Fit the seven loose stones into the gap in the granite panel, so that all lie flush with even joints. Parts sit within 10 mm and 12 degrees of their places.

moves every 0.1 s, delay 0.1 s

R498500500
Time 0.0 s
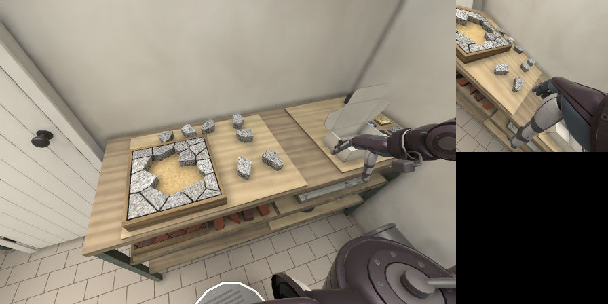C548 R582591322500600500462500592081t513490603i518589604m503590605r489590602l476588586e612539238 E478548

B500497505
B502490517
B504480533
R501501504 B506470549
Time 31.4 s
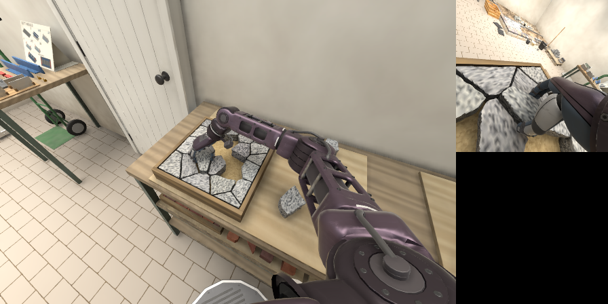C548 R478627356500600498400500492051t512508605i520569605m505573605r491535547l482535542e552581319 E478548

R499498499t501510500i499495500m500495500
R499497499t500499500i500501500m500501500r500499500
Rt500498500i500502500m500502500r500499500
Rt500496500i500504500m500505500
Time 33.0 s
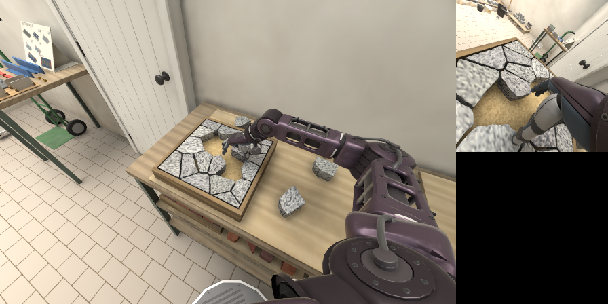C548 R515621355500600499418501558081t513492604i520586605m505586606r492534556l482533549e588572304 E478548

R565500497499536500500
R564500497499536500500
R564500497500536499500
R564499498500536499500
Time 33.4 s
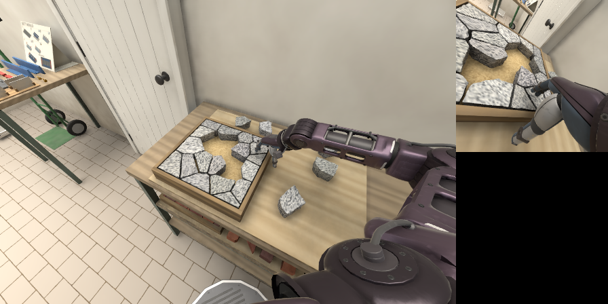C548 R542621354499600499458501591081t513492604i520586605m505586606r492534556l482533550e602561290 E478548

R565499498500536499500
R565500498500536499500
R564503497500536499500
R564505497500536499500
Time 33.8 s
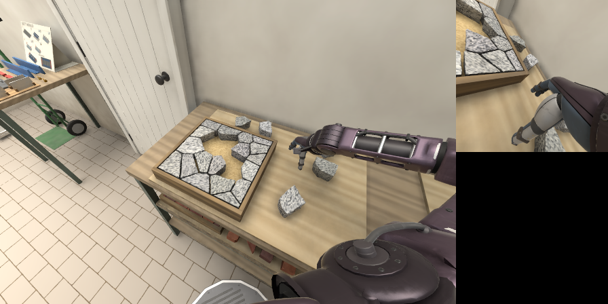C548 R567621354500600499502501600081t513492604i520586605m505586606r492534556l482533550e606552283 E478548

R558507498500533499500
R549509499500528499500
R538509499500522499500
R526506499500515499500
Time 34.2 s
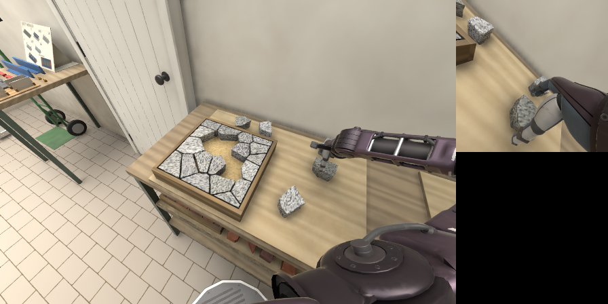C548 R592625353500600499548501588081t513492604i520586605m505586606r492534556l482533550e608547279 E478548

R513503499500508500500
R503501499
hold
hold
hold
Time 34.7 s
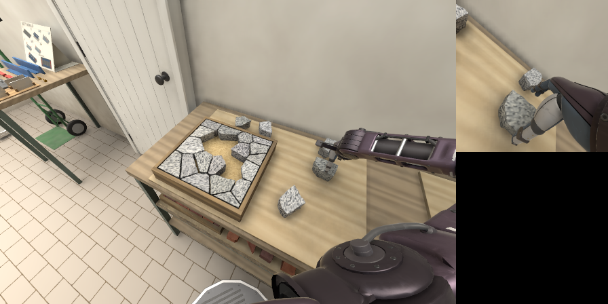C548 R595626353500600499554501584081t513492604i520586605m505586606r492534556l482533550e608547279 E478548

hold
hold
R498500501
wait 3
R499506499t500505501i500498501m500499500
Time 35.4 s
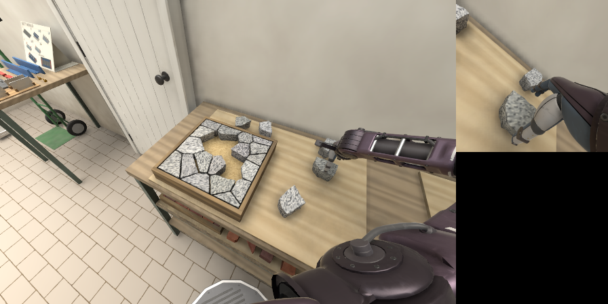C548 R595626353500600499554501584081t513492604i520586605m505586606r492534556l482533550e608548280 E478548

R500513499501500499500t500512502i500495501m500496500r500500498l500500499
R500517500t500505501i500498501m500499500r500500499l500499500
R500515500t500510501i500495501m500496500r500500498l500500499
R499510500t500495499i500501499m500499500r500500501l500500501
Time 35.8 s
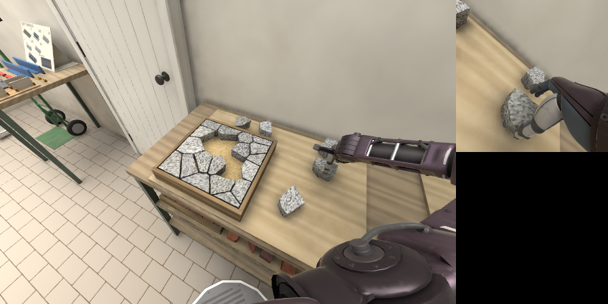C548 R595631353500600500554500584071t513500605i520583606m505584606r492534555l482533549e607551281 E478548

R499506499
Rt500493499m500501500
hold
Rt500499500
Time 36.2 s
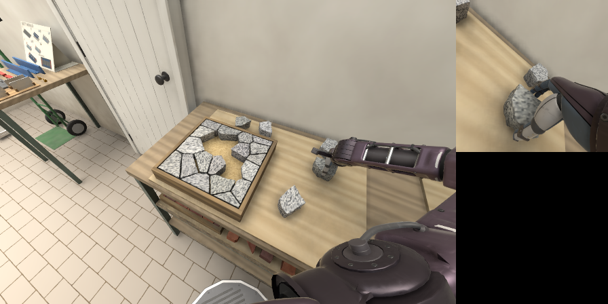C548 R595634353500600500554500584076t512495605i520584605m505583606r492534556l482533550e607552282 E478548

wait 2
Rt500512500i500487500m500489500
hold
Rt500510500i500488500m500489500
Rt500501500i500499500m500499499
Rt501510501i499496501m500497500r500500498l500500499
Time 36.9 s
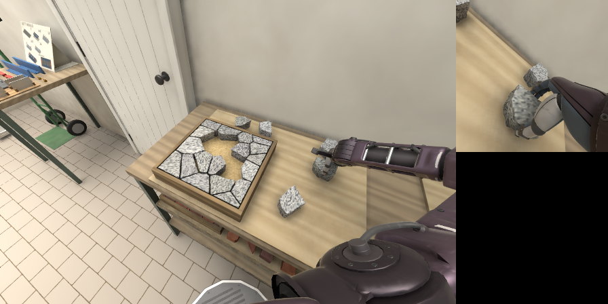C548 R595634353500600500554500584061t512501604i520575605m506575606r492534556l482533550e607552282 E478548

Rt501519500i499493500m500493499l500500498
Rt501522499i499490500m500491499r500500497l501500498
Rt501521499i499488500m500489499l501500498
R499495500r500500498l501500498
R499487500r500500498l500500498
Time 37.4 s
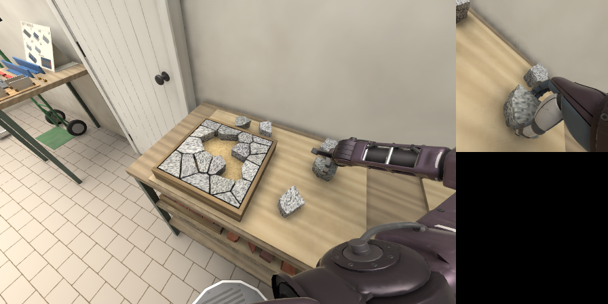C548 R595634353500600500554500584059t513503605i520575605m506575605r492534553l483533548e607552282 E478548

R493477501500498500500t501521498r500500498l500500498
R483471502500494500500
R470469505500490500500r500500498l500500498
R460471507500486500500
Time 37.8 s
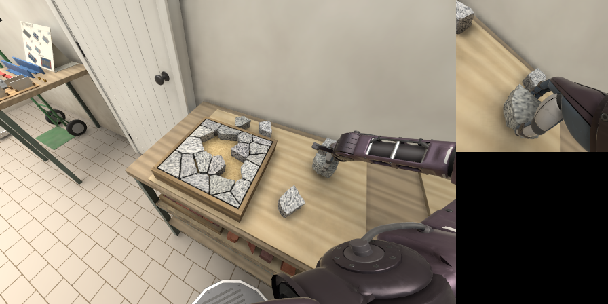C548 R591625354500600500549500587059t513503605i520575606m506575606r492533551l482533546e607548280 E478548

R453474509500483500500
R448477510500482500500r500501498l500501499
R447483510500482500500
R446488510500481500500
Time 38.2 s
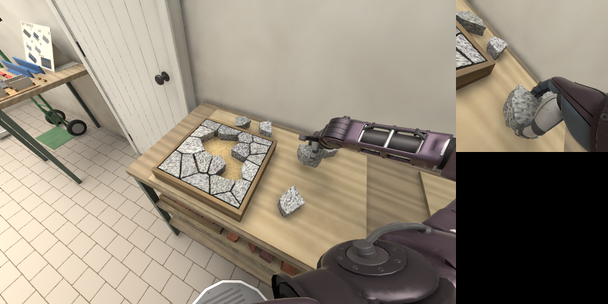C548 R571615358501600500527500596059t513503605i520575606m506575606r492534548l482534544e605554285 E478548

R447493510500481500500
R448496510501481501500e484522522
R447497510501481501500t500521499r499501499l500501499e481519524
R447498510500481500500e478519525
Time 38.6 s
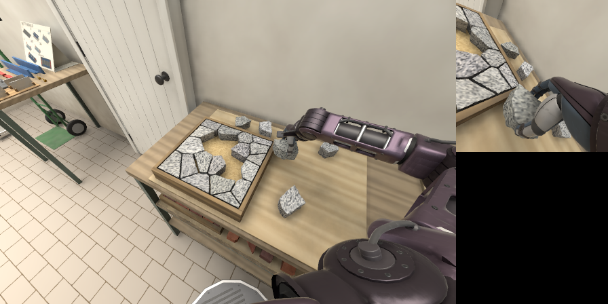C548 R552614362500600500503500600059t513503605i520575606m506575606r492534548l482534544e601562291 E478548

R446498509500481500500e475520525
R447498509500482500500e474517524
R448498509501481501500
R448498509501481501500
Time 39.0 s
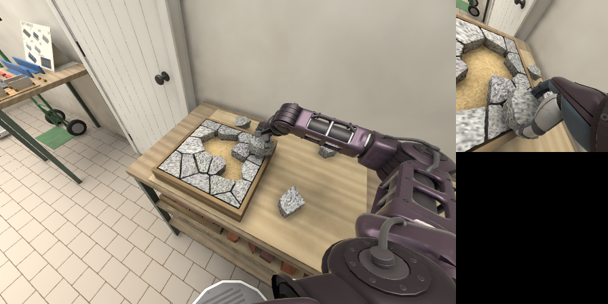C548 R528613367501600500473501596059t512503605i520575606m506575606r491535547l482535543e587571305 E478548

R448498509500481500500
R447499509500481500500
R449501508501482500500
R455502507501485500500
